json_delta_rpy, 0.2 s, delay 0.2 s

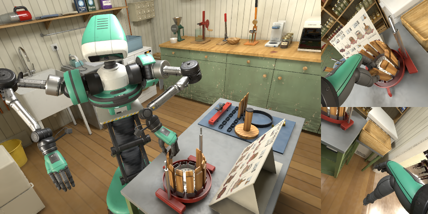R 367 -346 136, 0 -1 -100, 96 26 0, 96, tips 15 -12 123, 21 105 125, 4 106 125, -12 107 122, -28 104 102. L 493 107 163, 0 1 -100, -77 -64 0, 9, tips 15 -34 125, 24 -59 125, 7 -58 126, -10 -43 56, -22 -42 51. Base. Camera 1110 -140 808, -81 30 -50, 41 91 -10

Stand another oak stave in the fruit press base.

{"left": {"position": {"x": 0.2, "y": 0.0, "z": -12.5}, "grip": 0.00}}
